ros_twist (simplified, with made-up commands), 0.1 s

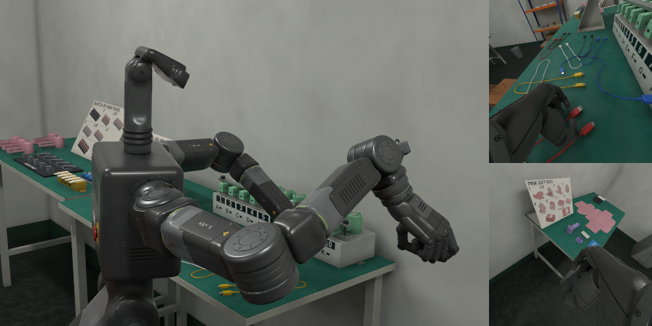R 471 -433 323, 15 26 -96, 65 -76 -10, 14, tips 17 27 106, 17 67 108, 6 44 75, -10 40 66, -22 39 60. L 436 301 16, 27 31 -91, 75 -66 0, 13, tips 17 -27 107, 17 -67 108, 6 -43 74, -10 -40 66, -21 -39 59. Base. Camera -175 -1370 776, 29 92 -25, 95 -30 1

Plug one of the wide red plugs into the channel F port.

right_twist: {linear: {x: 0.000, y: 0.000, z: 0.000}, angular: {x: 0.00, y: 0.00, z: 0.00}}
right_gripper: {position: 0.014}
right_thumb: {thumb_x: 0.000, thumb_y: 0.000, thumb_z: 0.000}
right_index: {index_x: 0.000, index_y: 0.000, index_z: 0.000}
right_middle: {middle_x: 0.000, middle_y: 0.000, middle_z: 0.000}
right_ring: {ring_x: 0.000, ring_y: 0.000, ring_z: 0.000}
right_little: {little_x: 0.000, little_y: 0.000, little_z: 0.000}
left_twist: {linear: {x: -0.001, y: 0.005, z: -0.045}, angular: {x: 0.00, y: 0.01, z: 0.10}}
left_gripper: {position: 0.013}
left_thumb: {thumb_x: 0.000, thumb_y: 0.000, thumb_z: 0.000}
left_index: {index_x: 0.000, index_y: 0.000, index_z: 0.000}
left_middle: {middle_x: 0.000, middle_y: 0.000, middle_z: 0.000}
left_ring: {ring_x: 0.000, ring_y: 0.000, ring_z: 0.000}
left_little: {little_x: 0.000, little_y: 0.000, little_z: 0.000}
cmd_vel: {linear: {x: 0.000, y: 0.000}, angular: {z: 0.00}}
